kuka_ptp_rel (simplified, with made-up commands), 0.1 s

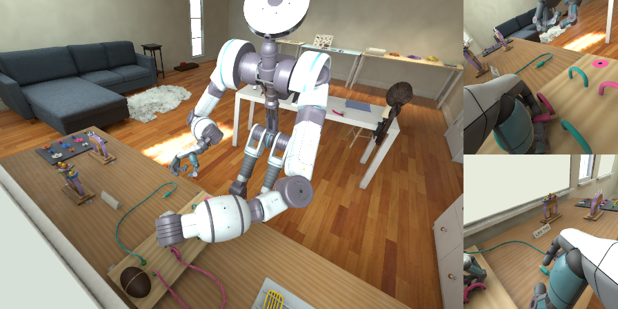R joints 17 37 -37 140 -21 -95 119, 500 -168 117, 53 30 -79, 48 -88 -1, 23, tips 24 28 133, 25 89 135, 9 54 93. L joints 69 16 -55 67 84 -85 -67, 690 -25 17, -17 5 -98, 29 96 0, 5, tips 24 -39 132, 27 -74 135, 9 -55 93. Torso joints 500. Base. Camera 1014 422 813, -69 -43 -59, -57 82 5

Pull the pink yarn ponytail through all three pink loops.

R: GRIP(23.3)
L: PTP_REL {A1 0.01, A2 -0.01, A3 0.00, A4 0.03, A5 -0.01, A6 -0.01, A7 0.05}
L: GRIP(0.0)
L: SET_thumb({thumb_x 0.1, thumb_y -2.1, thumb_z -0.5})
L: SET_index({index_x 1.0, index_y 2.6, index_z -0.6})
